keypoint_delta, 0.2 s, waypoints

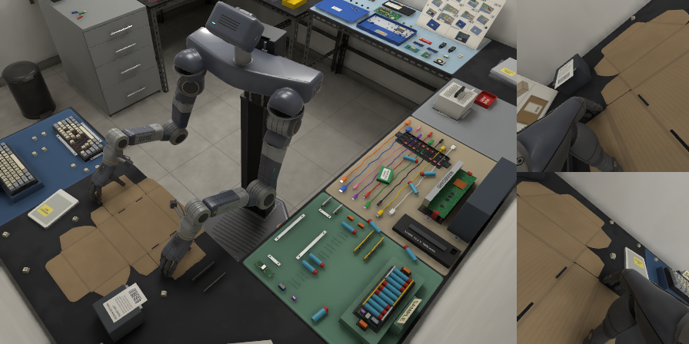R -560 1278 1003, 6 100 1, -70 5 -71, 96, tips 15 -12 123, 21 106 124, 4 110 125, -13 107 122, -28 104 102. L -256 1277 707, 1 100 7, 70 -5 71, 96, tips 15 12 123, 21 -106 124, 4 -109 125, -13 -107 122, -28 -104 102. Base. Camera 2075, 2 75 66, 100 -3 0

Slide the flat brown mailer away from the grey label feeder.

R499502499503498503504502503t500500500m499492502 L501503501501499501501501500m500506501 B501501500
